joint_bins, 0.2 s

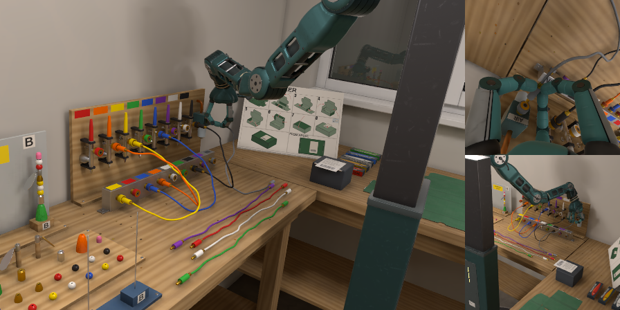R joints 26 37 64 -35 -83 -119, 523 -288 1002, -2 1 -100, -1 100 1, 6, tips 0 -19 136, 5 3 136, -8 5 135. Torso joints 836. Base. Camera -167 1000 1403, 42 -85 -32, -88 -47 10

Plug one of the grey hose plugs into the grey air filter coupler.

125 139 107 125 128 129 0 128 128 128 128 128 128 128 128 128 128 128 128 128
